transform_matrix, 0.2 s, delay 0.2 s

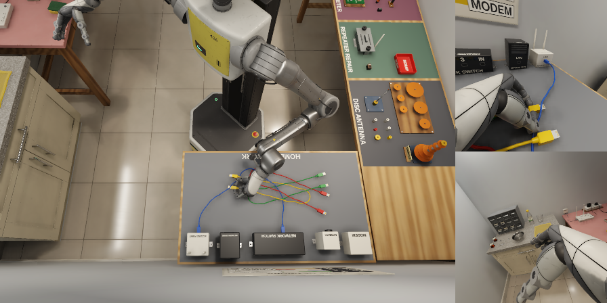R 492 -338 435, 65 42 -63, 48 -87 -8, 104, tips 9 -10 133, 25 112 135, 7 113 135, -11 113 131. L 384 419 6, 40 -52 -76, -79 -61 0, 2, tips 17 -37 123, 18 -65 125, 7 -47 80, -11 -43 71. Base. Camera 614 568 1277, -25 -22 -94, -71 71 2
right matrix: 0.583 0.484 0.653 0.492 0.250 -0.871 0.422 -0.338 0.773 -0.083 -0.629 0.435; gripper: 0.104; thumb: 0.009 -0.010 0.133; index: 0.025 0.112 0.135; middle: 0.007 0.113 0.135; ring: -0.011 0.113 0.131
left matrix: 0.464 -0.791 0.400 0.384 -0.598 -0.612 -0.517 0.419 0.654 0.001 -0.757 0.006; gripper: 0.002; thumb: 0.017 -0.037 0.123; index: 0.018 -0.065 0.125; middle: 0.007 -0.047 0.080; ring: -0.011 -0.043 0.071
base: 0.000 0.000 0.000

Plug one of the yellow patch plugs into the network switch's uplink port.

left matrix: 0.464 -0.791 0.400 0.384 -0.598 -0.612 -0.517 0.419 0.654 0.000 -0.757 0.006; gripper: 0.000; thumb: 0.018 -0.051 0.118; index: 0.021 -0.051 0.118; middle: 0.007 -0.047 0.076; ring: -0.011 -0.043 0.068
